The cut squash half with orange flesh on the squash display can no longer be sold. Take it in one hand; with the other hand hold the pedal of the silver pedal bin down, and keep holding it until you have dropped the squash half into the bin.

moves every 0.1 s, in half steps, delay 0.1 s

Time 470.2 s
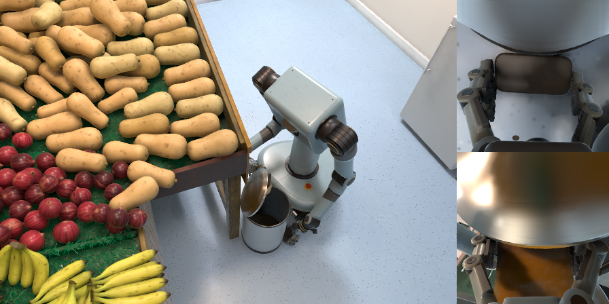C552 R540856484552491415467589470087e574840576 L582961456454589503511502599088e639842480

R498500498
hold
R500500500498500500500
hold
hold
R500500500500500500512
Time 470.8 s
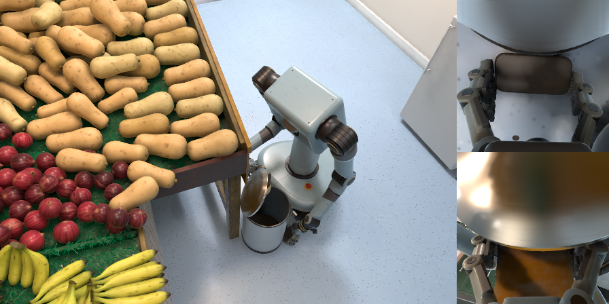C552 R540856484552491415466589470087e573840576 L582961456454589503511502599088e639842480

hold
hold
hold
hold
hold
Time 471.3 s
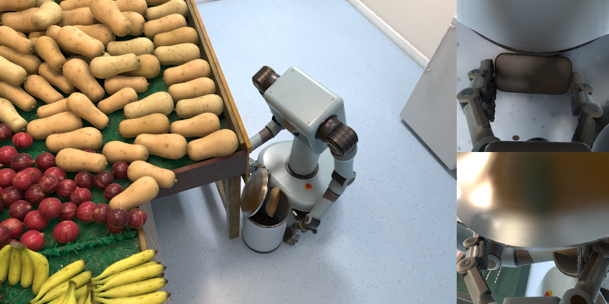C552 R540856484552491415466589470104e573840576 L582961456454589503511502599088e639842480

R511494509502500494500
R520490520507500491500
R520490524511498493500
R516492527513496493500
R529488538511494489500
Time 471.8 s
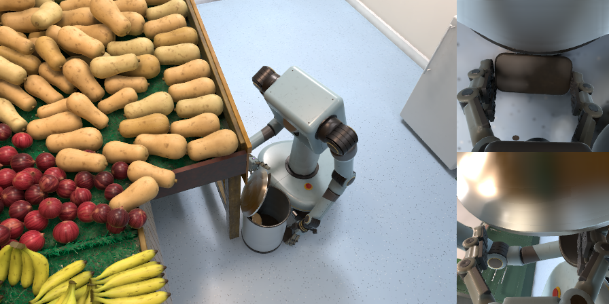C552 R543855488551492415470592474104e577838579 L582961456454589503511502599088e639842480

R544488554507492483500
R541496565506496476500
R526508570508502473500
R515516569508506473500
R507516563506508474500
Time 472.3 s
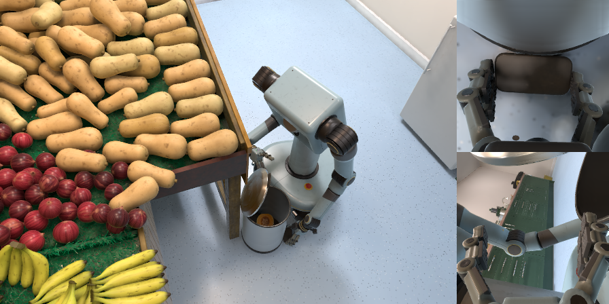C552 R552854504552490415490598482104e582830599 L582961456454589503511502599088e639842480

R504512546504508480500
R504506530503504488500
R503502514500502494500
hold
R500500500500500500500
